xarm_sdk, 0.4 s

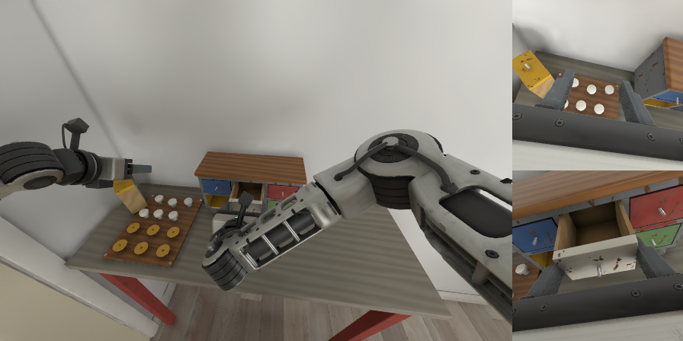R 441 93 150, 92 4 -39, 5 -100 0, 89. L 449 404 239, 79 3 -62, 4 -100 0, 62. Base. Camera 125 14 531, 78 12 -62, 16 -99 0
right.set_servo_cartesian([440.7, 93.1, 149.6, 180.0, -67.3, 2.6])
right.set_gripper_position(692)
left.set_servo_cartesian([448.8, 404.2, 239.4, 179.8, -52.0, 2.5])
left.set_gripper_position(482)
base.move(0.0, 0.0, 0.0)

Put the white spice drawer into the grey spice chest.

right.set_servo_cartesian([486.3, 95.7, 149.6, 180.2, -67.4, 2.5])
right.set_gripper_position(615)
left.set_servo_cartesian([448.6, 404.4, 239.4, 179.8, -52.0, 2.5])
